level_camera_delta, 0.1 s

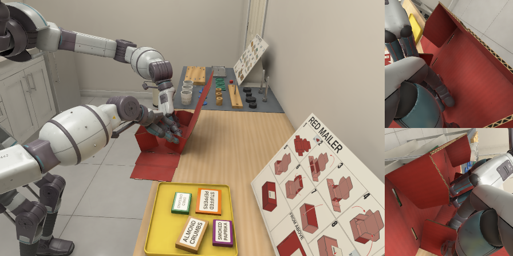R -53 530 909, 75 66 -6, 6 2 100, 0, tips 21 49 153, 30 68 155, 6 65 154. L -54 569 1066, 44 89 11, 6 -15 99, 31, tips 22 -32 154, 30 -83 155, 6 -84 155. Base. Camera 1460, 1 47 88, 100 -3 0

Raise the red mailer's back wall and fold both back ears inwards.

R493511500500500502500t502513496i500492497m500496498 L501511501502500501505t500500499i502489502m500500500
